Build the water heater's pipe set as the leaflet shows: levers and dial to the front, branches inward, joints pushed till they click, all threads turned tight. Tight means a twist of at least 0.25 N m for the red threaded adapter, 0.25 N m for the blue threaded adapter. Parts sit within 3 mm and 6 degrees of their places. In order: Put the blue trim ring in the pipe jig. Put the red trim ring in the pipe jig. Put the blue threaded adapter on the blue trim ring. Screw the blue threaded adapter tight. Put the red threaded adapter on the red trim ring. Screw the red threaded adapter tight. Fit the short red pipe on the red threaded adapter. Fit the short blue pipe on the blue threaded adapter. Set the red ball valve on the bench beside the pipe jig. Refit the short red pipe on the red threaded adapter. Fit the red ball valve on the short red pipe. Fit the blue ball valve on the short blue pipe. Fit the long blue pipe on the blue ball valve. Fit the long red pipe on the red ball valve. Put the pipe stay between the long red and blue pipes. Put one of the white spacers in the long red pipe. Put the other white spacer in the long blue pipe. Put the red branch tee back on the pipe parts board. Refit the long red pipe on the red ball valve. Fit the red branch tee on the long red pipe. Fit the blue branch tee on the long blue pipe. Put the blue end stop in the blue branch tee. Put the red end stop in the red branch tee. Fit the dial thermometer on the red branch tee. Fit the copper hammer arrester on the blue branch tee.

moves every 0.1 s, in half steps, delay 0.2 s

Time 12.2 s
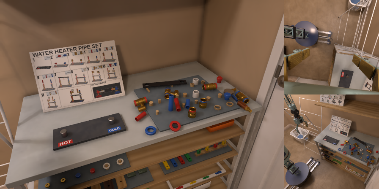C534 R365590333500600500463500593176e370388317

hold
R502500499
R506500498 B500501502
R510500496500502500500 B500503504
R513500497 B500504507
R517500496500504500500 B500505508
R523500493500504500500 B500506510
R526500491500506500500 B500507511
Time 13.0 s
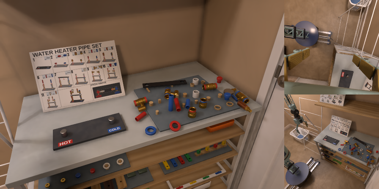C534 R365590333500600500463500593176e369388319

R528500489500506500500 B501508513
R529500488500506500500 B501509514
R533500490500506500500 B500509515
R531500489499506498500 B500510516
R534500487499506498500 B501510517
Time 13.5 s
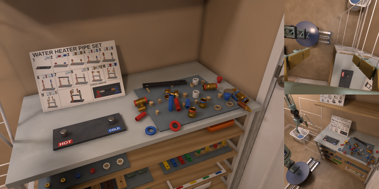C534 R365590333500600501464499593176e368388323

R535500488499506498500 B502510516
R533500490500506500500 B501509516
R532500488500506500500 B501509515
R529500485499506498500 B501509515
R528500489499506498500 B501509514
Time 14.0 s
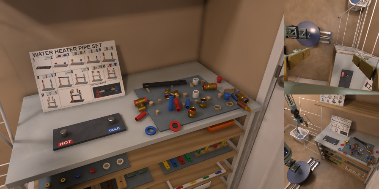C534 R365590333500600501463499593176e367387327

R522500492500504500500 B501507512
R522502492500504500500 B501506510
R519502491 B501505509
R513500494499504498500 B501505508
R510500496 B501503506
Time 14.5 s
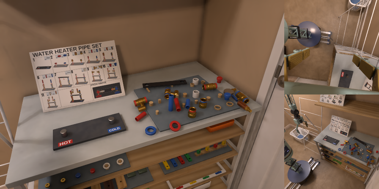C534 R365590333500600500463500593176e366387331

B500502503
R502500499
hold
hold
hold
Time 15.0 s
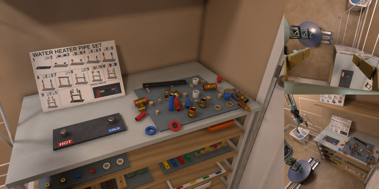C534 R364590333501600500463500593176e365387332

hold
hold
hold
hold
R500498500
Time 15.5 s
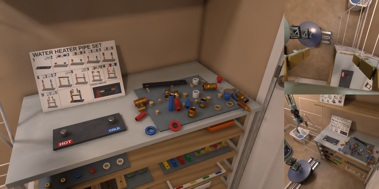C534 R365590333500600500463500593176e365387332

Re505498488
R500500500e507500481
Re506504482
hold
hold
hold
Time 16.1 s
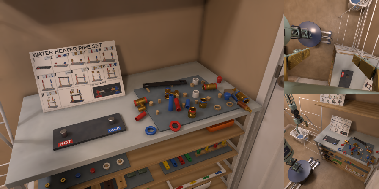C534 R365590333500600500463500593176e366387329

R500502500
hold
hold
R503498500
R503498500500500503500
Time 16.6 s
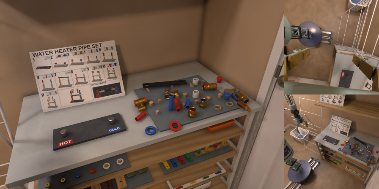C534 R365590333500600500463500593176e366387329

R503498500
R503500500
hold
hold
R519500497496500498460
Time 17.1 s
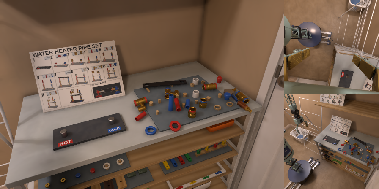C534 R365590333499600500463500593176e367387329

R539500493492500497460
R554500493490498498460
R557500493489496496460
R561498497489496496460
R574496515490492501460
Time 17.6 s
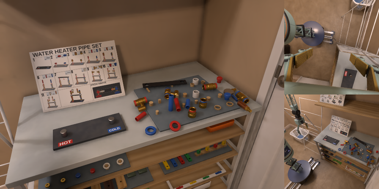C534 R375590331501600494462506592143e375388332

R586498529493488501460
R593502547497482503460
R595508558500480503463
R595508564503478503500
R593508562504476502500
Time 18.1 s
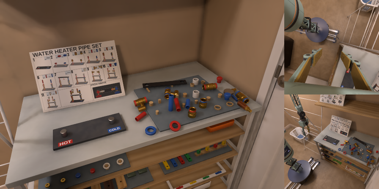C534 R397591340499599489450509586071e398389336

R592508563506474500500
R593510565506472500500
R593512565506472500500
R593512565507472499500
R592512566506472498500
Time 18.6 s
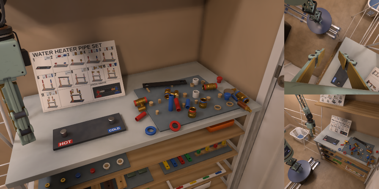C534 R424593358496600491429504571063e420394338

R592512566506470498500
R593516565506470498500
R592516563507470496500
R592516566507470496500
R592516566506472498500
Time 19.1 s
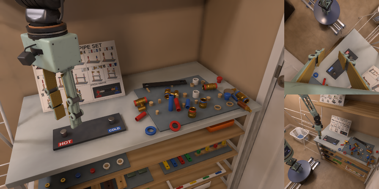C534 R445596373497600494414500552063e436401341

R591518569506472498500
R590520568506472495500
R589520569506474495500
R589520569506474495500
R589522569507474496500
